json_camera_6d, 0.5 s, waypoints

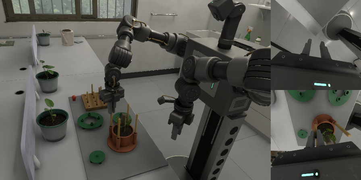R -118 102 968, -9 87 49, 79 -24 57, 9. L 164 176 784, -8 87 49, 60 -35 72, 30. Base. Camera 773, 8 -87 -49
{"right": {"position": [-0.118, 0.102, 0.968], "rotation": [-0.611, -0.437, 0.660, 0.787, -0.245, 0.566], "gripper": 0.009}, "left": {"position": [0.164, 0.176, 0.784], "rotation": [-0.796, -0.355, 0.490, 0.600, -0.354, 0.718], "gripper": 0.030}, "base": [0.000, 0.000, 0.000]}

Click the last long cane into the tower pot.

{"right": {"position": [-0.118, 0.104, 0.969], "rotation": [-0.613, -0.436, 0.659, 0.786, -0.244, 0.568], "gripper": 0.024}, "left": {"position": [0.164, 0.176, 0.784], "rotation": [-0.796, -0.355, 0.490, 0.599, -0.354, 0.718], "gripper": 0.030}, "base": [0.000, 0.000, 0.000]}
